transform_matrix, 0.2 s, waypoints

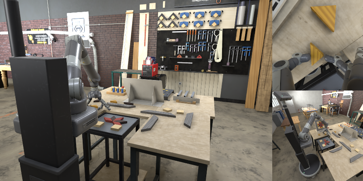R 606 252 16, -1 2 -100, 69 -72 -2, 41, tips 0 -34 158, 30 122 159, 0 31 160, -30 118 163. Base. Camera -596 -610 543, 90 36 -24, 38 -93 1
matrix: 0.722 0.692 -0.011 0.606 0.692 -0.721 0.017 0.252 0.004 -0.019 -1.000 0.016; gripper: 0.041; thumb: 0.000 -0.034 0.158; index: 0.030 0.122 0.159; middle: 0.000 0.031 0.160; ring: -0.030 0.118 0.163
base: 0.000 0.000 0.000

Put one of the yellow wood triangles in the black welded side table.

matrix: 0.721 0.692 -0.010 0.606 0.692 -0.721 0.017 0.253 0.005 -0.019 -1.000 0.030; index: 0.030 0.125 0.157; middle: 0.000 0.030 0.160; ring: -0.030 0.123 0.159
